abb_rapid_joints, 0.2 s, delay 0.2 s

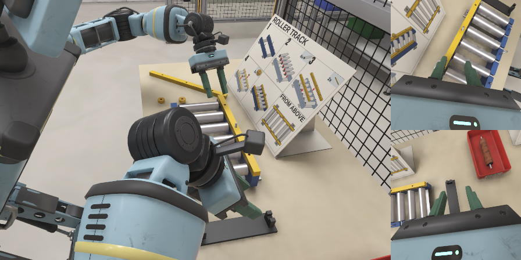R joints 121 50 -66 124 -116 91 62, 555 -205 175, 64 7 -76, 11 -99 0, 46. L joints 116 59 -72 99 -73 66 -31, 578 229 112, 24 -60 -76, -93 -37 0, 43. Torso joints 294. Base. Camera 425 -473 564, 10 76 -65, 99 -10 4
T_ROB_R: MoveAbsJ [120.7,50.3,-65.5,123.6,-116.4,91.4,61.6], vmax, fine, tool0;
T_ROB_R: g_MoveTo 45.9;
T_ROB_L: MoveAbsJ [115.9,58.9,-71.8,99.4,-72.6,66.5,-31.1], vmax, fine, tool0;
T_ROB_L: g_MoveTo 42.7;
Set_torso [294.4];
Set_base [0.0,0.0,0.0];

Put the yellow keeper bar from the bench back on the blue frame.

T_ROB_L: MoveAbsJ [112.5,74.9,-69.1,106.1,-71.9,64.4,-28.7], vmax, fine, tool0;
T_ROB_L: g_MoveTo 45.7;
